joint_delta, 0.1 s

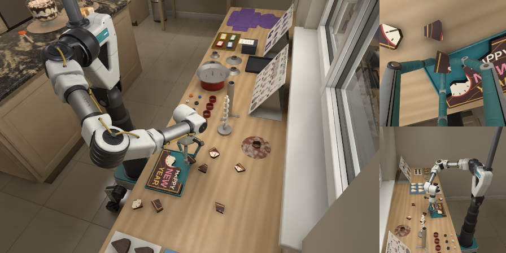R joints 73 40 -102 99 -108 69 25, 440 -116 52, 0 1 -100, -78 -62 -1, 31, tips 0 -24 199, 20 11 199, -17 9 200. Torso joints 468. Base. Camera 703 -763 1002, -25 65 -72, 95 31 -5

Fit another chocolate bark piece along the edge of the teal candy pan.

R483563517510496501736485t500505499i493497498m507497498 B500500500
